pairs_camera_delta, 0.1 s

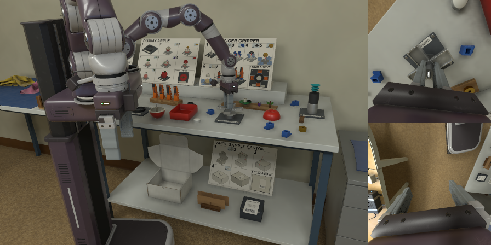R -139 43 623, 5 92 39, 8 -40 91, 94. L 218 -85 1405, 5 92 40, -35 -36 87, 21. Base. Camera 557, -5 -92 -39

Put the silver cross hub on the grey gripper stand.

R: position x=+0 y=+0 z=+0 rotation rx=+0.0 ry=+0.0 rz=-0.1 | L: position x=-1 y=+5 z=+1 rotation rx=-0.1 ry=+0.0 rz=+0.2 grip=-21 | base forward=+0 left=+0 turn_left=+0.0
